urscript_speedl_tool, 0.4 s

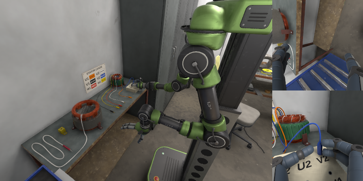R -27 711 1304, -65 9 76, 75 -8 65, 16, tips 0 -17 128, 12 16 131, -12 17 130. L -28 708 581, -59 77 24, 71 64 -29, 126, tips 0 75 145, 12 -74 147, -12 -74 147. Base. Camera 1578, 0 53 85, 100 0 0

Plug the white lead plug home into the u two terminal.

speedl(in_tool([0.024, -0.093, -0.090, 0.12, -0.65, -0.06]), a=5) # right
rq_move(220) # right
set_thumb([0.000, -0.003, 0.003]) # right
set_index([0.000, 0.000, 0.000]) # right
set_middle([0.000, 0.000, 0.000]) # right
speedl(in_tool([0.000, 0.000, 0.000, 0.00, 0.00, 0.00]), a=5) # left
rq_move(0) # left
set_thumb([0.000, 0.000, 0.000]) # left
set_index([0.000, 0.000, 0.000]) # left
set_middle([0.000, 0.000, 0.000]) # left
set_base([0.000, 0.000, 0.000])
